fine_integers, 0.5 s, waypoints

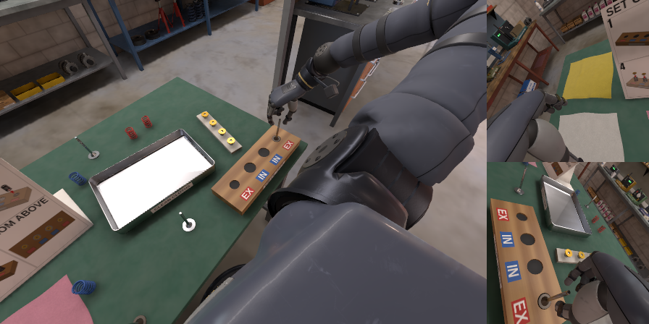R 318 -501 118, -1 0 -100, 71 71 0, 15, tips 15 25 124, 15 68 126, 7 43 74, -10 40 66, -21 39 59. L 370 560 241, 0 0 -100, -82 -57 0, 96, tips 15 12 123, 21 -106 124, 4 -106 125, -13 -107 122, -28 -104 102. Base. Head -50 55. Camera 97 -55 574, 37 -44 -82, -77 -64 0
31780,-50052,11790,-12017,-28974,45,1525,1479,2547,12446,1483,6834,12569,667,4311,7403,-1014,3994,6596,-2136,3910,5929,36960,55998,24097,27829,-14554,9,9600,1511,1200,12309,2107,-10568,12423,401,-10622,12529,-1251,-10687,12156,-2813,-10440,10220,0,0,0,-8719,9591

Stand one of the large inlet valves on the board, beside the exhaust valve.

33754,-49140,20284,-12017,-28974,46,1572,1491,2545,12448,1474,6815,12564,659,4353,7363,-1021,3976,6603,-2100,3915,5933,36960,56004,24093,27829,-14553,8,9600,1511,1199,12309,2107,-10568,12423,401,-10622,12529,-1251,-10687,12156,-2813,-10440,10220,0,0,0,-8714,9590
